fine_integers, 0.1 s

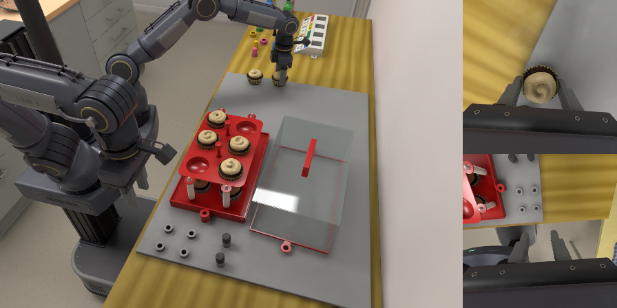R 381 -326 263, 0 0 -100, 0 -100 0, 36. L 556 489 46, -1 0 -100, 38 -93 0, 59. Base. Camera 665 -670 800, -18 67 -72, 97 26 0
38073,-32600,26297,-31378,7,19,3575,55566,48936,4589,-30796,-6044,91,5865,0,0,0

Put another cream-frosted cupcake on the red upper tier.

38064,-32608,26300,-31372,8,19,3575,55428,48168,5903,-30792,-6042,75,5835,-9,-4,-1
